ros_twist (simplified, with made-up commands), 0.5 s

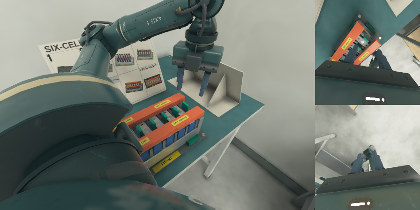R 350 -299 108, 0 0 -100, -50 -87 0, 29. L 348 286 188, 0 0 -100, 51 -86 0, 54. Base. Head 55 42. Camera 77 69 425, 43 61 -67, 82 -57 0

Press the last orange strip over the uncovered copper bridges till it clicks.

right_twist: {linear: {x: 0.000, y: 0.000, z: 0.000}, angular: {x: 0.00, y: 0.00, z: 0.00}}
right_gripper: {position: 0.029}
left_twist: {linear: {x: 0.001, y: -0.166, z: 0.106}, angular: {x: 0.00, y: 0.00, z: 0.00}}
left_gripper: {position: 0.070}
cmd_vel: {linear: {x: 0.000, y: 0.000}, angular: {z: 0.000}}
head: {pan: 0.00, tilt: 0.00}
